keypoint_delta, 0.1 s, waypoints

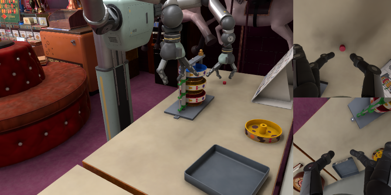R 80 338 868, -1 100 0, 91 1 41, 41, tips 0 -30 145, 23 102 129, 0 29 147, -23 98 133. L 446 532 1353, 0 100 0, 97 0 -26, 40, tips 0 30 144, 23 -100 131, 0 -28 146, -23 -103 129. Base. Camera 1385, -3 43 90, 100 6 0

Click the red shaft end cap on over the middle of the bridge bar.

R500500500495500498503500501t500500499i500500500m500500500r500504496 L500525503491499502509499498t500495500i500498498m500507499r500501501 B500500500
